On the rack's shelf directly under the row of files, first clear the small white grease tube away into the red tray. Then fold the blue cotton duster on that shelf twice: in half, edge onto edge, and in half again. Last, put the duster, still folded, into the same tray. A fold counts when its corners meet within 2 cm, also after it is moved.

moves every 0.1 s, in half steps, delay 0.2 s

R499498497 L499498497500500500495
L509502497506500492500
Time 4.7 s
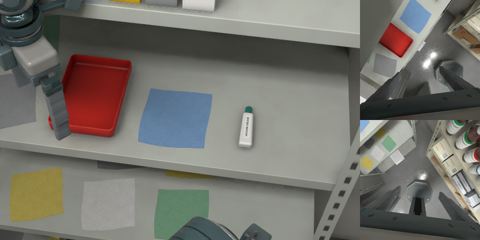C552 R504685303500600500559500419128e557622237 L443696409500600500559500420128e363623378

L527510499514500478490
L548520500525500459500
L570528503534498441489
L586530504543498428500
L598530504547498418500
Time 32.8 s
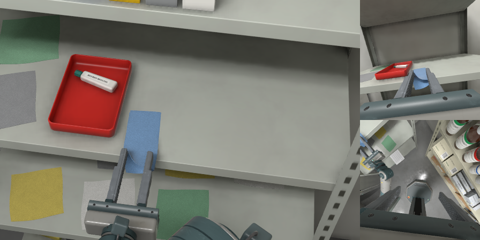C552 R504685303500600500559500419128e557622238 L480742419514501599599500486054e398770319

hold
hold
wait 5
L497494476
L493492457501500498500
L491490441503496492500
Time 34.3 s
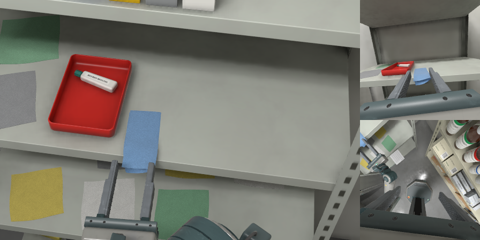C552 R503685303500600500559500419128e557622238 L479741410509498600599493491059e400773311

L503500495517442416500
L503502492517442416497
L504504491518442414500
L504506491516440414500
L507508490516440414500
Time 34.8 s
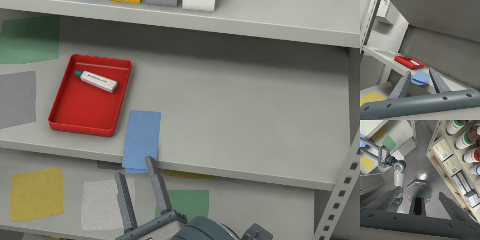C552 R504685303500600500559500419128e557622238 L479741410469493595580444522057e429770304

L508510488516440414500
L510512488516440414500
L512514489516442417500
L512514489515448423500
L512512489512454434500
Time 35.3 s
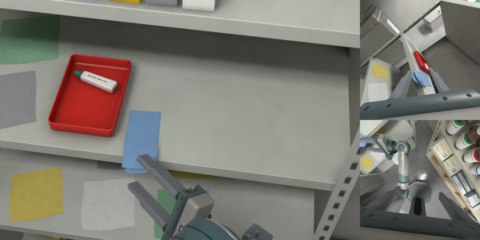C552 R504685303500600500559500419128e557622238 L480743408435512575523409534056e458756309

L511510491508464448500
L507506493506474461500
L505504496504484476500
L502500497
hold
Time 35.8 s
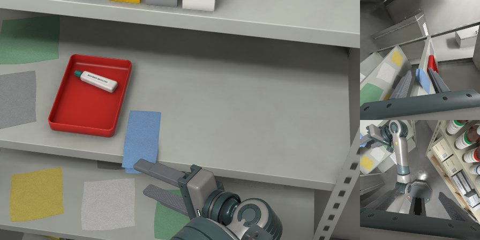C552 R504685303500600500559500419128e557622237 L483746407426537556473407526056e472743314

hold
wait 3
L497498501
L496498499
hold
hold
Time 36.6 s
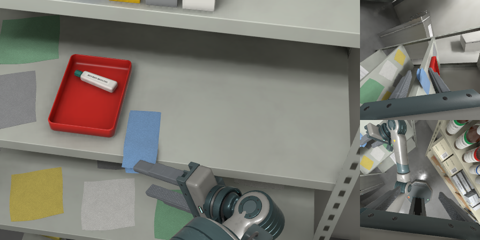C552 R504685303500600500559500419128e557622237 L484746407426541553467409524056e473742315

hold
hold
L499512504505500503500
L501524510507502507500
L502528518509502508500
L502522526507502507500
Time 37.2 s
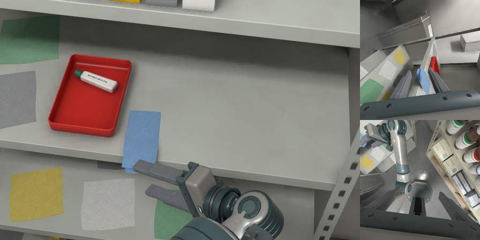C552 R504685303500600500559500419128e557622238 L483746407426540554468408524056e473742315

L502512533504500505500
L503504535
L503500535
L502498533500500500471
L502490523
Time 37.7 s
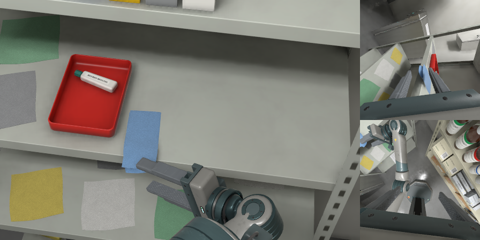C552 R504685303500600500559500419128e557622237 L484751412424534555472406520056e472741319

L501482513
hold
hold
hold
L498496499500500500472
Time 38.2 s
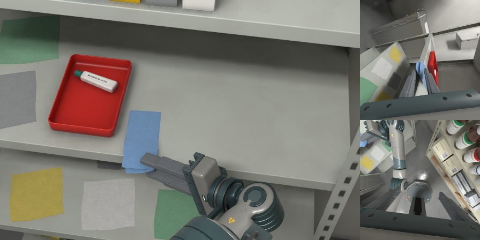C552 R504685303500600500559500419128e557622237 L485749417424534555472406520027e473738323

hold
hold
hold
hold
hold
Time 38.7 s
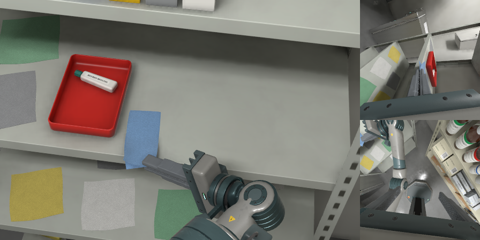C552 R504685303500600500559500419128e557622238 L485748417424533555473406519002e473738323

hold
L497496498497508498500
L494488501498516499500
L491488506503534502500
L487492508507552507500
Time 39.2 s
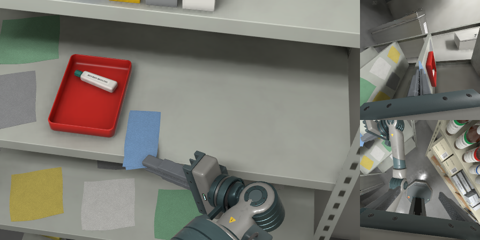C552 R504685303500600500559500419128e557622238 L485748417424533556473405519002e473738323

L483496511511568509500
L482496512515578510500e362616438
L481496514518582509500e338610448
L483496515519584508500e320600465
L482496517520584506500e302584484
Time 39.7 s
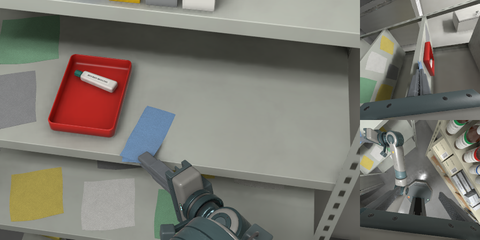C552 R504685303500600500559500419128e557622237 L483747419446529579483404524002e458755312

L481498518520584506500e285566509
L478498519521582504500e270544533
L481498514521582502500e258520551
L484498506518578498500
L487498501514568497500
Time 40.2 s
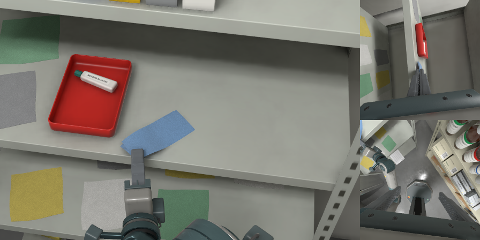C552 R504685303500600500559500419128e557622237 L480747422498516599499401516002e420771309

L489498498509554497500
L492498497507540497500
L495498497504526498500
L497498498
hold
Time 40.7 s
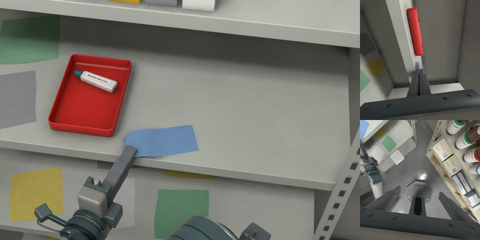C552 R503685303500600500559500419128e557622238 L477747423540506591502400506002e382769318

hold
hold
L501494498503500517500
L504488498507500533500e486478553
L507480497514500555500e483462584
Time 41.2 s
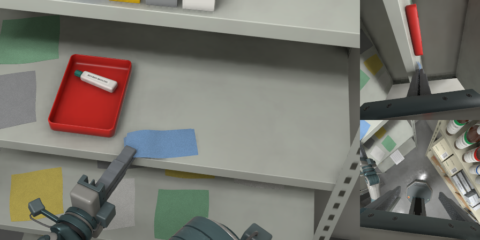C552 R504685303500600500559500419128e557622237 L477747423546505589502400505002e376767320

L509474497518500571500e489452603
L512472496519500587500e502444616
L516468494522500598500e521438621
L519472493520500604500e542438618
L523472494519500606500e563440611
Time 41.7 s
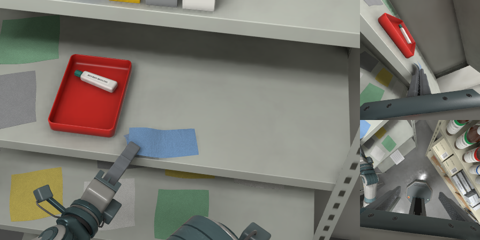C552 R503685304500600500559500419128e557622238 L478744423542513590537407497002e374761335

L526474493518500608500e583444600
L529474493517500609500e596448587
L529474493516500611500e605450577
L530476491514500610500e610450565
L533480490515500608500
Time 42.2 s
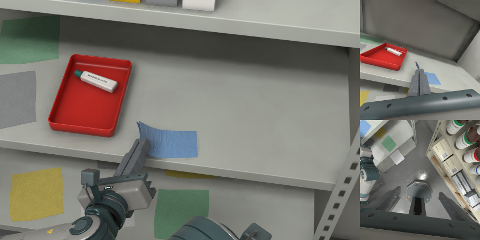C552 R504685303500600500559500419128e557622237 L484738422525527593591462487002e385750356

L536486493514500605500
L536490493513500597500
L532490492512498584500
L526492493509500566500
L519494493507500550500
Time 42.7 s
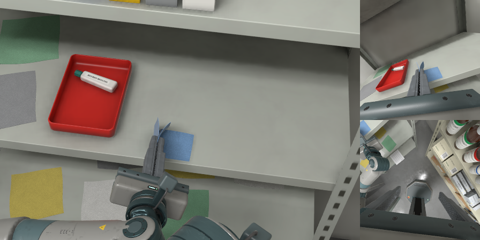C552 R504685303500600500559500419128e557622237 L491736421504529596594532486002e405741366

L511494495e532494499
L505496496502500516500e519500496
hold
L501498496501500503500
hold
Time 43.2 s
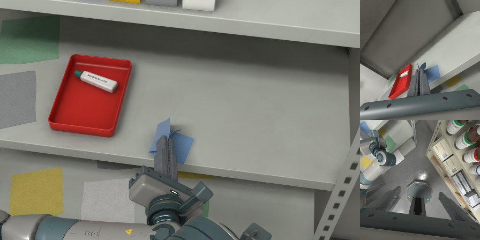C552 R504685303500600500559500419128e557622238 L494735421496525597581557488002e415738368

hold
L499496497
hold
hold
L501496496
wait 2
L503500495501500513500e515508488
L509504494504500527500e526516479
L515510491507500543500e539526466
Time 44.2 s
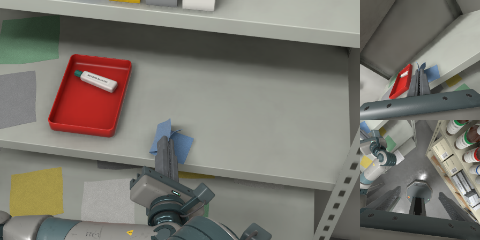C552 R504685303500600500559500419128e557622238 L494735421496525597581558488002e415738367

L520514487510500557500e546532459
L524520485510500569500e550540446
L524524485511500574500e550544439
L522526485512500573500e542544437
L518524488510500564500e533540438
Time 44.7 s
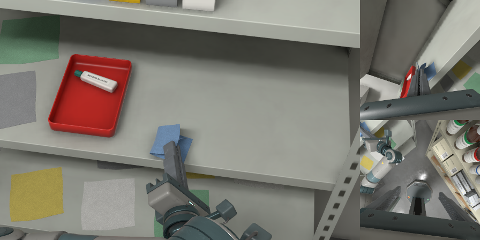C552 R504685303500600500559500419128e557622238 L498738419488518598557582492002e422743361

L512520489509500552500e525536444
L508514491505500539500e518528454
Le511520469
L502504497501500513500
hold
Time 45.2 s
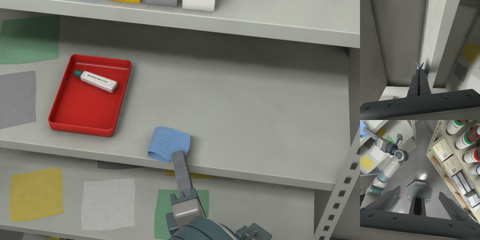C552 R504685303500600500559500419128e557622238 L501743418483507598522597497002e428751350

L499498497
hold
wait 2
L494500501498500482500
L489504505497500465500
L486506507495500453500
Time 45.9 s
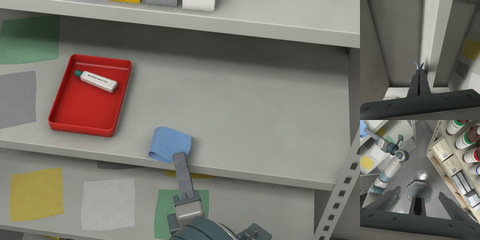C552 R504685303500600500559500419128e557622238 L501743417483506598519598497002e428752348

L487506506495500453500
L489502505496500466500
hold
hold
hold
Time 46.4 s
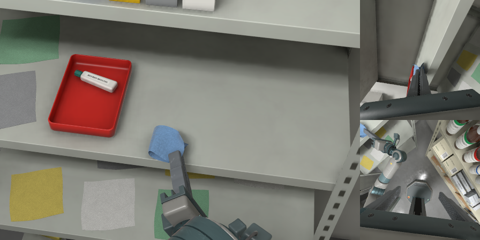C552 R504685303500600500559500419128e557622238 L499744419486513598543590494002e426754346

hold
L495494497505500529500
L492490497508500558500
L488488500512500580500e496490517
L487490498512500587500e490496508
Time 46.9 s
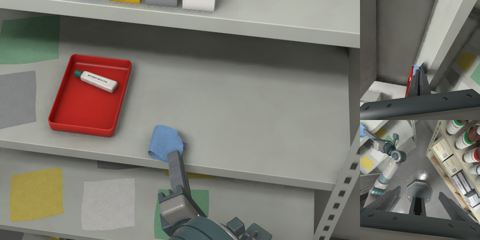C552 R504685303500600500559500419128e557622238 L498744419485512598540592495002e425754346

L484494499512500580500
L481498500511500567500
L478502500508500553500
L476506501506500542500
L481504500504500527500
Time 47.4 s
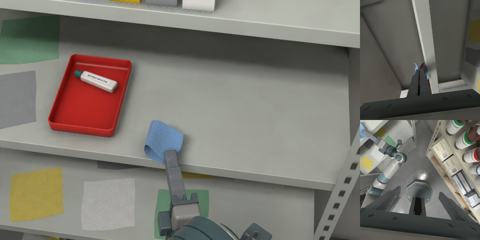C552 R504685303500600500559500419128e557622238 L496743419483496599488599502002e423753349

hold
L497498498501500506500
hold
hold
hold
hold
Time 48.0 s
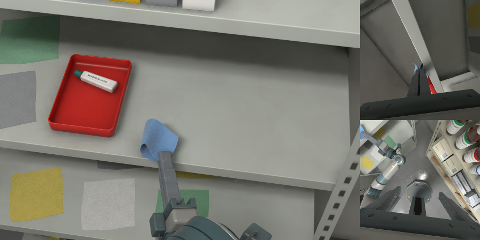C552 R504685303500600500559500419128e557622238 L493745420484492598473596504002e419753351

hold
L496492495497500469500
L493488493491500437500
L489486491487500410500
L489486488485500399500
L489486488484498396500
L489488491486498395500
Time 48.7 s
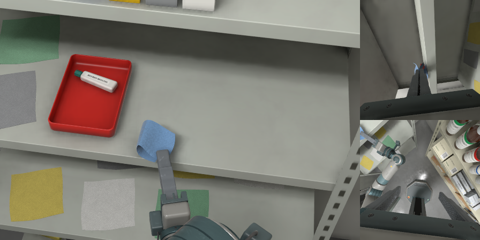C552 R504685303500600500559500419128e557622238 L492743419483502599505600499002e419754348

L491490492485498392500e494524465
L490492493487498393500
L490490493487500400500
L492490494489500411500
L493492496493500438500
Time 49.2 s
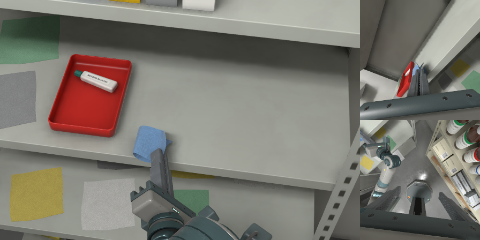C552 R504685303500600500559500419128e557622238 L491742418490520597565575491002e419759341

hold
hold
hold
L499496497498500499500
hold
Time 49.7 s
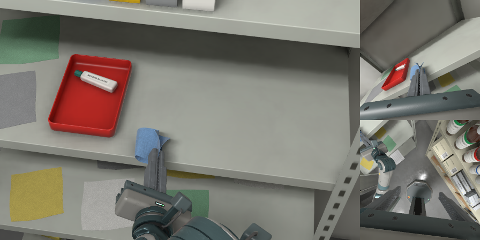C552 R504685303500600500559500419128e557622238 L490741418500527596589543488002e416762336

hold
hold
L499496497498500489518
L499496497497500479540
L499496494497500469534
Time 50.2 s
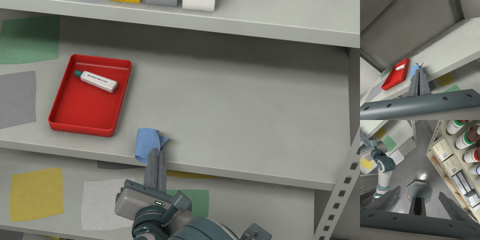C552 R504685303500600500559500419128e557622238 L490741417500528596590543487003e417762336

L500496493496500466538
L500494488496500466500
L500492486497500472500
L500494488499500480500
hold
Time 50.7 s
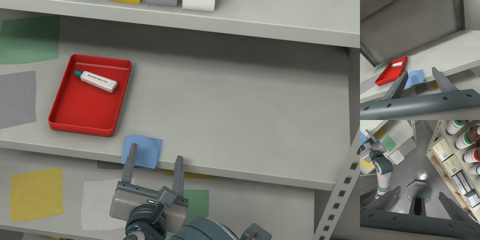C552 R504685303500600500559500419128e557622238 L490740417506530595596523486080e416764333

L499496494
hold
hold
hold
L492494509487498498484e514488519
L483492522472498496460
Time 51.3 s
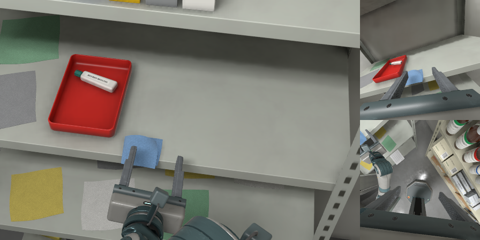C552 R504685303500600500559500419128e557622238 L490740416508530595598517486080e416765331

L471484541453496491468
L463484550441496488475
L461482551438496485500
L465486546444496487497
L470500542458498491500
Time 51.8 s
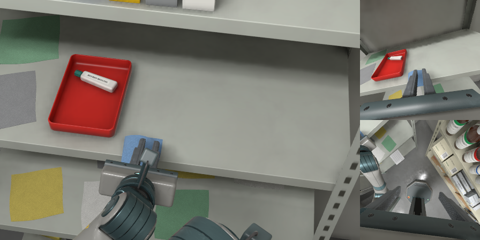C552 R504685303500600500559500419128e557622238 L485738422508552585599509485015e421761337

L475514538474498495500
L481524533
L489526524
L496526514
L501524506
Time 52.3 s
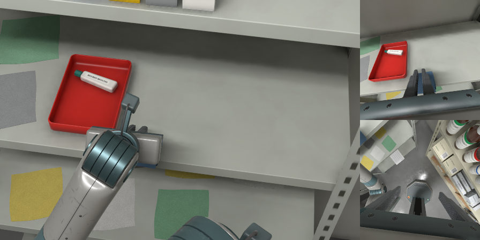C552 R504685303500600500559500419128e557622238 L480740431510570571599500486012e428754345

L506524502
L506524499
hold
L502508497
hold
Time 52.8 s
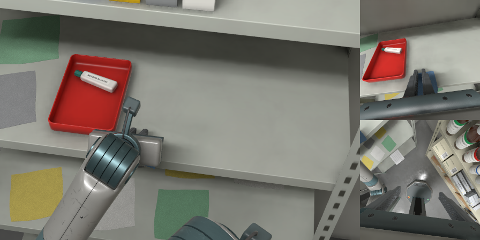C552 R504685303500600500559500419128e557622237 L480745432510570571599500486012e426755344

L499502497500500500497
hold
hold
L499502497500500500503
hold
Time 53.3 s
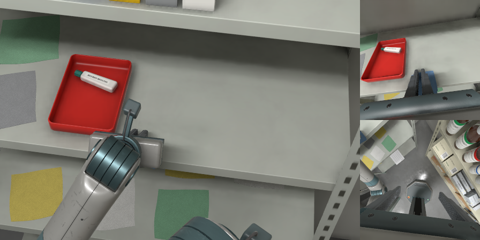C552 R504685303500600500559500419128e557622238 L481746432510569571599500486009e426756343

hold
hold
hold
L502488494499500502508
L504476491497500501518
L507462486
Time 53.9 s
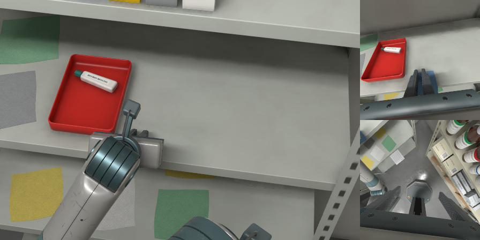C552 R504685303500600500559500419128e557622238 L481746432510569572599500486012e426756343

L508454484500500500505
L507456486
L504462486
Le508490513
L502486494
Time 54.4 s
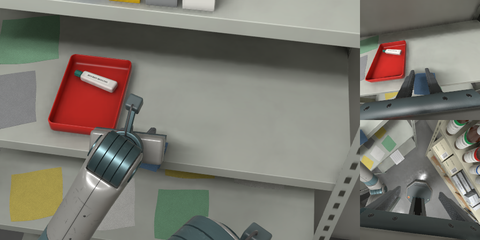C552 R504685304500600500559500419128e557622238 L482741431510570571599500486035e429754345

hold
hold
hold
L500496486506508509503
L500496471514518519507
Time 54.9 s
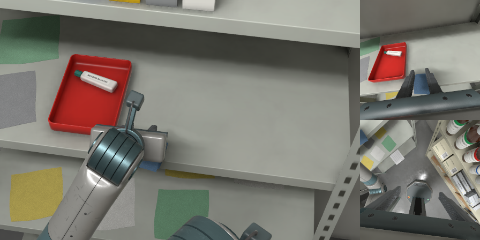C552 R504685303500600500559500419128e557622238 L482738430510570571599500486035e430753346

L501496455524530533500
L500494442530540541507
L503494430537548553500
L505494424541552561500
L506504430544552567500
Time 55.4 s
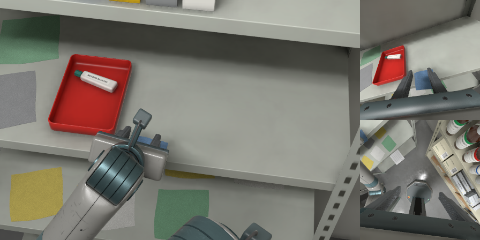C552 R504685303500600500559500419128e557622238 L483737424510564577595516474049e423755346

L504512443544550572503
L504522457545544577500e414482537
L505526467544542579500e423474540
L504530472543538581500e433470540
L505528474542536578500
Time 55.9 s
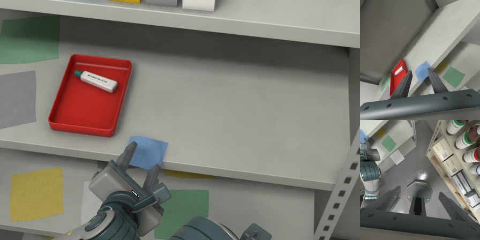C552 R504685303500600500559500419128e557622238 L484738412513545588564564458052e405756349

L505524477539532571500
L504522479534528561503
L505516482526522548500
L503512485519518537500
L504506491512512522500
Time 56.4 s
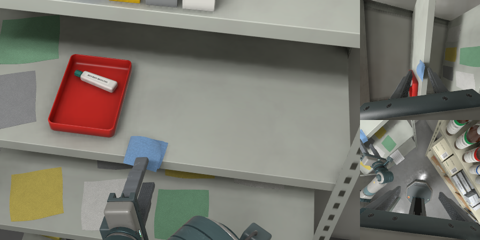C552 R504685303500600500559500419128e557622238 L485744408517526595513595471054e393751356

hold
hold
hold
hold
hold
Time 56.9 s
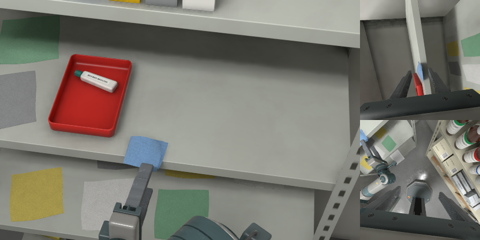C552 R504685303500600500559500419128e557622237 L485746407521521596495598479055e390749357

hold
L501506510511500498497
L505512522520500494500
L505516532525500495497
L506512538522500495495
L505508539
L506504538508500498500
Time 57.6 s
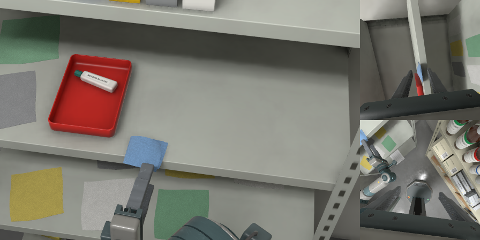C552 R504685303500600500559500419128e557622237 L486748409521513597497599487049e389749357

L506500535
L505498532
L503496521
L500496512500500500497
hold
